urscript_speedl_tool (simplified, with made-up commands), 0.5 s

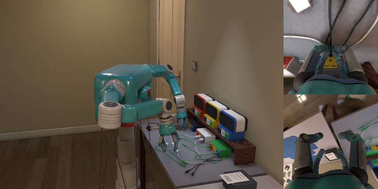R 130 601 1195, 16 99 -2, 82 -12 56, 55, tips 0 -34 123, 34 0 123, 0 34 123, -34 0 123. L 302 790 1915, 14 99 4, -84 10 53, 4, tips 0 7 121, 7 0 122, 0 -11 123, -12 0 123. Base. Camera 816, 0 27 96, 100 1 0

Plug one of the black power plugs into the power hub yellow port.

right: speedl(in_tool([0.000, 0.000, 0.000, 0.00, 0.00, 0.00]), a=5)
right: rq_move(143)
right: set_thumb([0.000, 0.000, 0.000])
right: set_index([0.000, 0.000, 0.000])
right: set_middle([0.000, 0.000, 0.000])
right: set_ring([0.000, 0.000, 0.000])
left: speedl(in_tool([-0.019, -0.021, 0.003, 0.00, 0.00, 0.00]), a=5)
left: rq_move(255)
left: set_thumb([0.000, -0.004, -0.004])
left: set_index([-0.003, 0.000, -0.007])
left: set_middle([0.000, 0.003, -0.007])
left: set_ring([0.003, 0.000, -0.007])
set_base([0.000, 0.000, 0.000])
